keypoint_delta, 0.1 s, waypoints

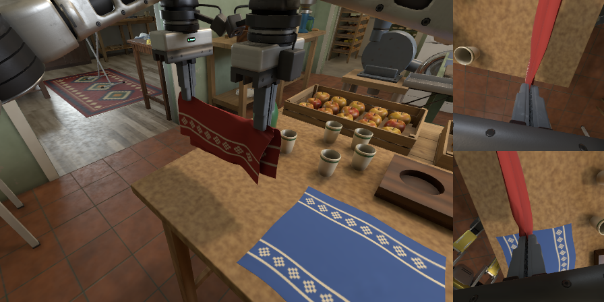R 60 167 325, 0 100 0, 67 0 74, 2. L -81 168 454, 0 100 -1, -67 0 -74, 2. Base. Head 12 35. Camera 1141, 0 57 82, 100 0 0

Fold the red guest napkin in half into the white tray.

R500481500497499497503499504 L500482500497500497503500503 B499500500 E496500
